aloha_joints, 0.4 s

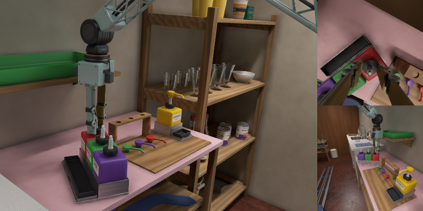R joints -7 57 71 0 53 167, 991 114 162, 0 0 -100, 33 -94 0, 44. Torso joints 206. Base. Camera 158 827 580, 58 -76 -29, -78 -62 7
[-0.117, 0.992, 1.235, 0.004, 0.917, 2.921, 0.25, 0.206, 0.000, 0.000, 0.000]

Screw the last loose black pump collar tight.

[-0.120, 0.992, 1.234, -0.006, 0.920, 2.931, 0.34, 0.206, 0.000, 0.000, 0.000]
